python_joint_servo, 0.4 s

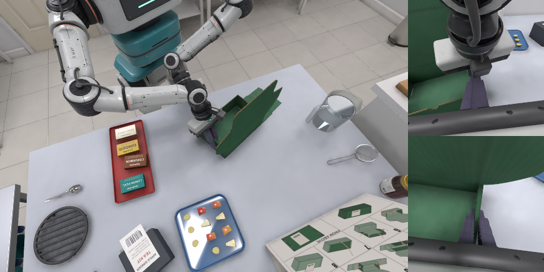R joints 80 25 -97 87 -118 70 68, 571 -102 796, 34 0 -94, 1 -100 0, 8. L joints 88 -2 -117 104 -156 80 118, 504 -95 863, 82 -18 -55, -19 -98 5, 0. Torso joints 334. Base. Camera 800 -339 1496, -36 29 -88, 68 73 -4
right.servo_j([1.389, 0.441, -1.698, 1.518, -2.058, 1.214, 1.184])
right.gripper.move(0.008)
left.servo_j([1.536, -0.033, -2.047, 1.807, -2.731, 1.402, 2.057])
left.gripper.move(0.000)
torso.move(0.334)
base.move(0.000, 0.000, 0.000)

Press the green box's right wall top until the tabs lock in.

right.servo_j([1.376, 0.438, -1.702, 1.501, -2.061, 1.195, 1.178])
right.gripper.move(0.000)
left.servo_j([1.495, -0.060, -2.094, 1.741, -2.767, 1.355, 2.027])
